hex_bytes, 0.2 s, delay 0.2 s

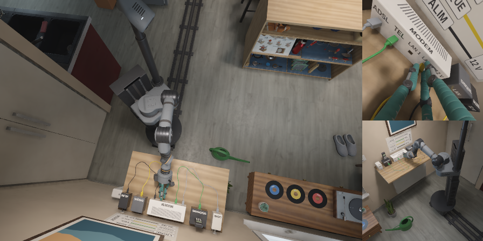R -206 1320 -183, -16 51 -85, -10 -86 -50, 18. Base. Camera 1368, -5 96 26, 100 6 0

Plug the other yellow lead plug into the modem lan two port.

7FF7E27D4800800800FF7800800800
